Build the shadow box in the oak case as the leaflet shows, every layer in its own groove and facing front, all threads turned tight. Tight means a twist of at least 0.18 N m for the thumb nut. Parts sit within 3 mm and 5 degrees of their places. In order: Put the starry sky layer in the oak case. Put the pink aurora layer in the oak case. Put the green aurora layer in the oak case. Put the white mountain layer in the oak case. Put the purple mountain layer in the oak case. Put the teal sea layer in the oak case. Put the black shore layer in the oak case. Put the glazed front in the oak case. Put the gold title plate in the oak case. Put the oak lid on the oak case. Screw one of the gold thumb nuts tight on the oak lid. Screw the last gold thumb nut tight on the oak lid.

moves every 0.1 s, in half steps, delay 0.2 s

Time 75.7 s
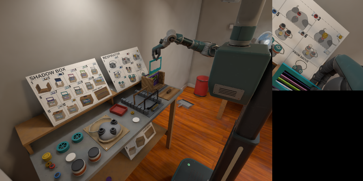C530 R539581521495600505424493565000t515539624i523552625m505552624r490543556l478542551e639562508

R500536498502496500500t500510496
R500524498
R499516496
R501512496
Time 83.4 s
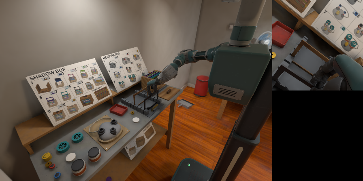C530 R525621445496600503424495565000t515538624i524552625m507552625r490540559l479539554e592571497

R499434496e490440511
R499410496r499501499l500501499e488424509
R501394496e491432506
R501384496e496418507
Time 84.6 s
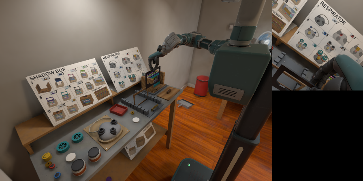C530 R528580462496600504424495565000t515538624i524552625m507552625r490542556l478542551e605541505

R527500613
R529502612
R527500611502500501500
R527500605
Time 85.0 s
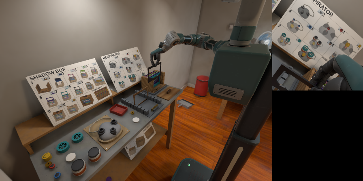C530 R534580485496600504424494565000t515538624i524552625m507552625r490542556l478542551e625545510

R526500599
R522500583
R516498566
R510498543
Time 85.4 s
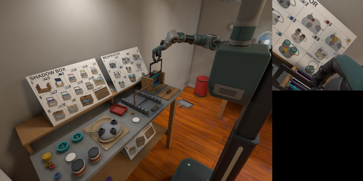C530 R539580507495600504424494565000t515538624i524552625m507552625r490542556l478542551e640547509

R506498525
R502498510
hold
hold
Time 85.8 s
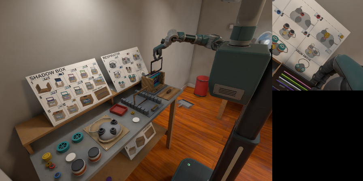C530 R541580518495600504424494565000t515538624i524552625m507552625r490542556l478542551e644548509

R501500496
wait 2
R501518498
R504536499
R504538499
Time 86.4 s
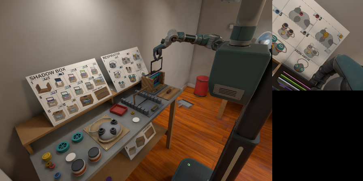C530 R541580519495600505424493565000t515538624i524552625m507552625r490542556l478542551e644548509

R502524500
R500514498
R499512496
R499512496
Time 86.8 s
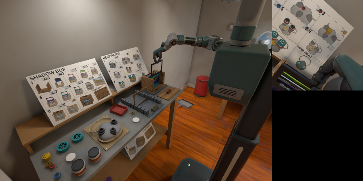C530 R542587519495600505424493565000t515538624i524552625m507552625r490542556l478542551e646550509

R501510498
R501506498
hold
hold
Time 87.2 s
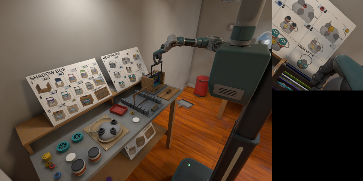C530 R542589519495600504424493565000t515538624i524552625m507552625r490542556l478542551e646551509

hold
R501512496
R501528496
R501548498
R500560498502500500500
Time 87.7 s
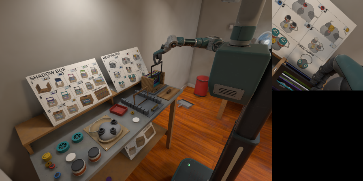C530 R542590519495600505424493565000t515538624i524552625m507552625r490542556l478542551e646551509

R501570498
R501572498
R501564498e500516498
R501550498e498512499
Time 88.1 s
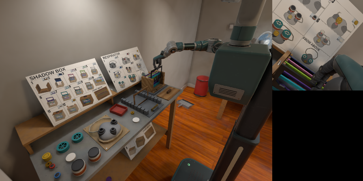C530 R542602519496600505424493564000t515538624i524552625m507552625r490542556l478542551e646555508

R501534498e502504500
R501520498t501510497i499496499m499495498r500501500e502504500
Rt500503499i500499499m500498499e502504500
Rt500499500i500501500m500501500r500499500
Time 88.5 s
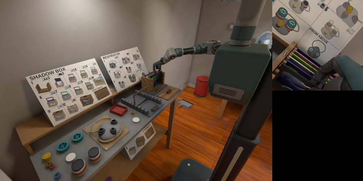C530 R542613519495600505424493564000t515538624i524552625m507552625r490542556l478542551e646557508

Rt500499500r500499500
Rt500499500i500502500m500502500
Rt500498500i500503500m500503500
Rt500497500i500504500m500504500
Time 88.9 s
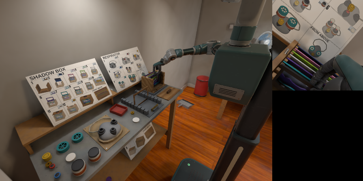C530 R542614519495600505424493564001t516536624i524553625m507553625r490542556l478542551e646558508

Rt500498499i500504500
Rt500501499m500503500
Rt500502500i501503501
Ri501503501
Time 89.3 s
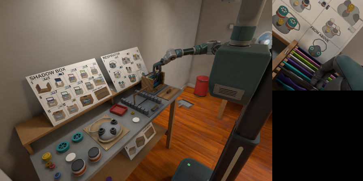C530 R542614519495600505424493565006t515534624i524555624m507556625r490542556l478542551e646558508

hold
Ri501504501m501501501
Ri501504502
hold
R499498496t500498500i501507502m500504501r500500501l500500501
R499488496i500510501m500506500r500499502l501498503
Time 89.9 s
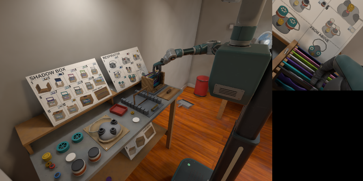C530 R542614519495600505424493565005t515536624i524555625m507557625r490542556l478542551e646558508

R497474495t500498500i500510501r500499506l501497503
R492458483501500504500i500505500m499502500r500499504l500499502
R484452467504500507500t500499500i500498499m499499500l500500505
R470462443507500511500i500496499r500500502l500501504
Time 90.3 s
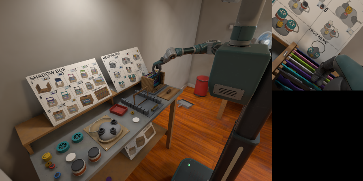C530 R542611519495600505424493565015t515534624i524565626m507563625r490541561l479539554e646557508

R456478422510500514500i500497500
R447490410510500516500r500500502l500500502
R446496406511500518500r500500502
R446498406510500516500r500500502
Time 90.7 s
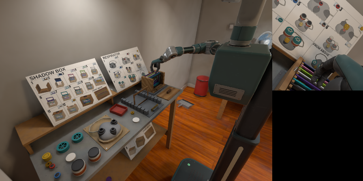C530 R535604507487599510425483564013t515533624i524561625m507561625r490541563l478540558e642557509

R446500406507500511500r500500502l501499500
R443500409500500502500e405514492
R441502409494500493500
R441502409492500485500
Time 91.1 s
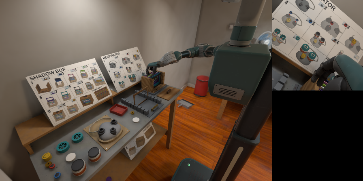C530 R523604489477596515427473563013t515533624i524561625m507561625r490540566l479539559e627563509

R443504409490500484500
R443510411490500484500
R447524418490500484500
R464546443490500486500
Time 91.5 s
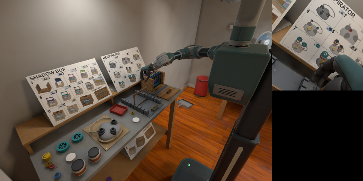C530 R512605471486599510425483564013t515533624i524561625m507561625r490540566l479539559e605564504

R482562469493500489500
R496560491496500493500
R499548496
R500532498
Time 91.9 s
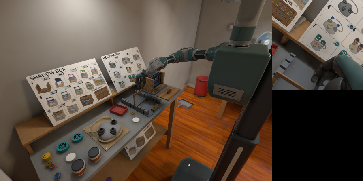C530 R506615461496600504424494565013t515533624i524561625m507561625r490540566l479539559e591567497

R501520496
R501508498
hold
hold
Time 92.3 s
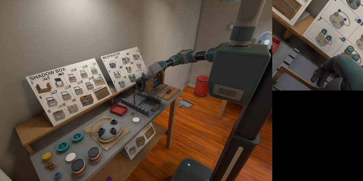C530 R506621461496600504424495565013t515533624i524561625m507561625r490540566l479539559e591571496

hold
Rt500501500i500497500m500498500
Rt500503500i500495500m500495500
Ri500495500
Rt500503500i500494500m500495500
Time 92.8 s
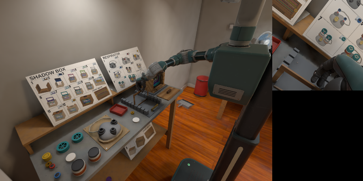C530 R506621461496600504424495565011t515534624i524559625m507560625r490540566l479539559e591571496

Rt500503500i500494500m500495500
Rt500503500m500495500
Rt499500500i499498499m499500500
R499500496t500505498i499497498m499499498r500500499
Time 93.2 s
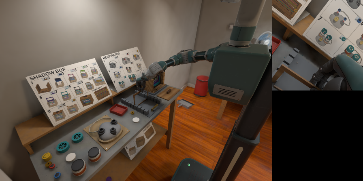C530 R506621461496600504424495565001t515537624i524553626m507553625r490540566l479539559e591571496

Rt501511496i498495498m500496497r500500497l500500498
Rt502514495i498494497m500495497l501500497
Rt502512496r500500497
Ri499494498r500500497l501501497
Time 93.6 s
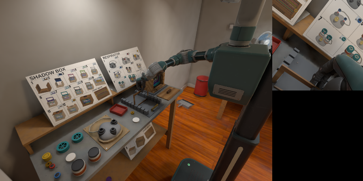C530 R506621461496600504424495565000t515538624i524552625m506552624r490540564l479539558e591571496

Rr500500497
Rr500500497l500500498
Rr500500497l500500498
R500496498
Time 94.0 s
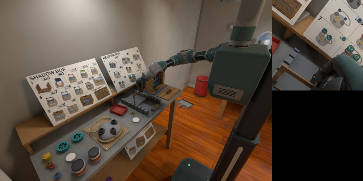C530 R506621461496600504424495565000t515538624i524552625m506552624r490540560l479540555e591571496

R501488498
R501476498t501512496r500501498l500501499
R501456498
R499438496
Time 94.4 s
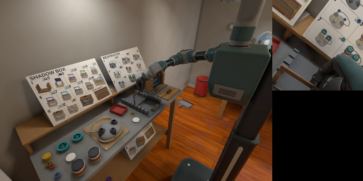C530 R506620461496600504424495565000t515538624i524552625m506552624r490540558l479540553e591571496

R499418496i498493497m500495498r499501499l500501499
R501404496e490460502
R501392496
R501392498i498494498r500502499
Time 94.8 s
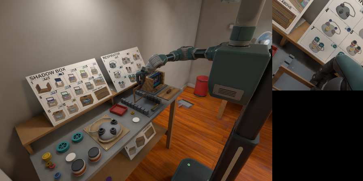C530 R505606461496600504424494565000t515538624i524551625m507553624r490541556l478541551e590565497

R512398514500500500500
R526410531
R543440558
R555472575
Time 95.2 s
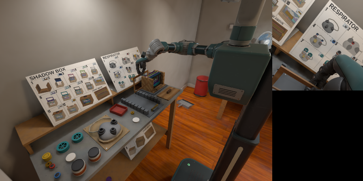C530 R507585463496600504424494565000t515538624i523551625m507552624r490543556l478541551e589555498

R562494586500500502500
R564500585
R562502586
R562500586
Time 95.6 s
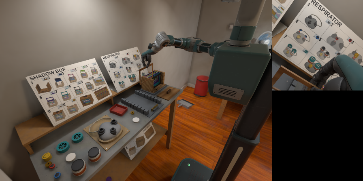C530 R518580479495600504424494565000t515538624i523551625m507552624r490543556l478541551e604551505

R562500586502500500500
R562500586
R561500582
R556500577
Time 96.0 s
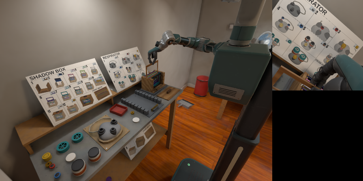C530 R531580497495600504424494565000t515538624i523551625m507552624r490543556l478541551e625552510

R547498565502500501500
R537498551
R526498533t502512496i499495498
R517500519
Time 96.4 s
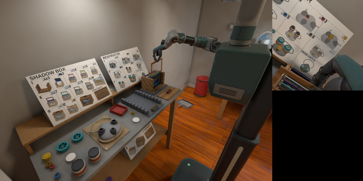C530 R541581512495600505424493565000t515538624i523551625m507552624r490543556l478541551e641552509

hold
R502498500
hold
hold
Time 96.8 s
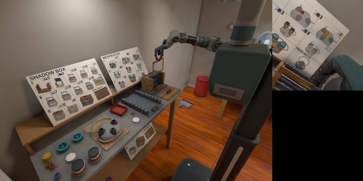C530 R544581516495600505424493565000t515539624i524552626m507552624r490543556l478541551e646552509

Rt502512496m499494497
R501502498
R501514498500504502500
R501530498501506504500
R500532498
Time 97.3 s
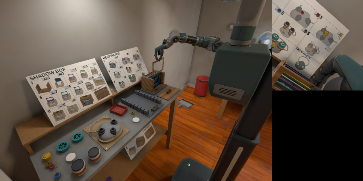C530 R544581517495600505424493565000t516538624i524552626m507552624r490543556l478541551e646552508

R500524498
R500514498
R501512496
R501512496
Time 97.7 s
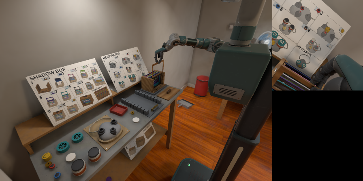C530 R544586517493600505426491567000t516538624i524552626m507552624r490543556l478541551e647554508

R501510496
hold
hold
hold
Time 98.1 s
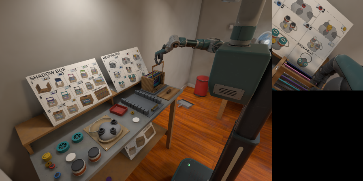C530 R544589517493600505426491567000t516538624i524552626m507552624r490543556l478541551e648555508

R500512498
R500530498
R501550498
R501560498
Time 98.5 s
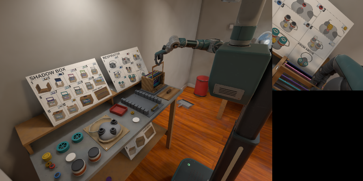C530 R544591517493600505426491567000t516538624i524552626m507552624r490543556l478541551e648555508

R501570498502500500500
R501574498
R501566498
R501550498
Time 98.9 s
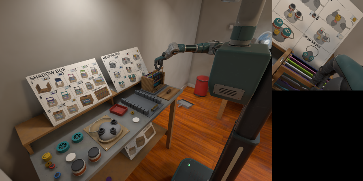C530 R544604517493600506426491567000t516538624i524552625m507552624r490543556l478541551e649559507

R501532498
R501520498t501509497i499496499m499496498
Rt500503499i500499499m500498499
Rt500499500i500501500m500501500
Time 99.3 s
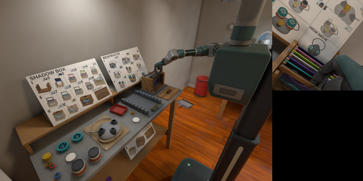C530 R544614517493600506426491567000t516538624i524552626m507552624r490543556l478541551e649562507

Rt500499500m500501500
Rt500498500i500502500m500502500
Rt500498500i500503500m500503500
Ri500504500
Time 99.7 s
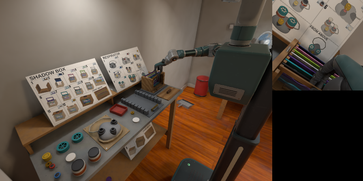C530 R544614517493600506426491567002t516536624i524552625m506554625r490543556l478541551e649563507

Rt500500499
Rt500501500i500504501
R499500496i500504501
Ri501504501
Ri501505501
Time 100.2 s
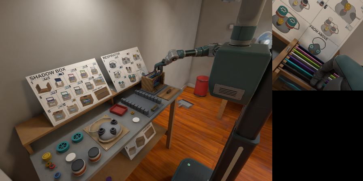C530 R544614517493600506426491567005t516536624i523554625m506556625r490543556l478541551e649563507

hold
R500496498t500498500i501507502m500503500
R499484496t500492500i501517501m500509500r500499502l501498503
R499470494500504502500t499487500i501520500m500515500r500498506l500498505
R497462478499510504500t499483500i500520499m500517501r500498504
R495462460499520506500t500482500i500515500m500518501r500499506
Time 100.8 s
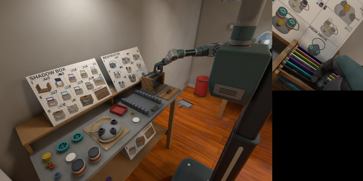C530 R544612517493600506426491567018t516531624i524566626m506563624r490542557l479540553e649562507

R491474445498528509500t500482500i500514500m500517500r500499505l501500502
R489486437497534511500t500482500i500514500m500517500
R488496435497536511500t500482500i500515500m500517500r500500502l501500502
R491498436497536511500t500484499i500516499m500517500r500500501l500500502
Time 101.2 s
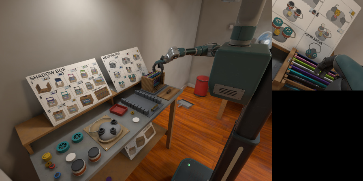C530 R543606509489599506438488577063t515509624i524587625m507586625r490540565l478539557e646562507

R491500438497536511500t500488499m500512500
R491498438497538511500l500500501
R489498437497538511500e427518495
R487498431497536511500e419502495
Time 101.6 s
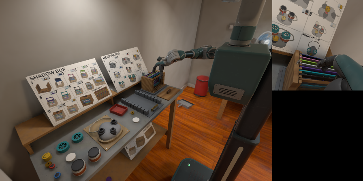C530 R541606497482598507461486591096t515489623i524605624m507605626r490540566l478539559e636567508

R486498423498536511500e405492492
R485500413497536511500e391476485
R481500406496532509500e379428484
R481500406498526507500e375394477
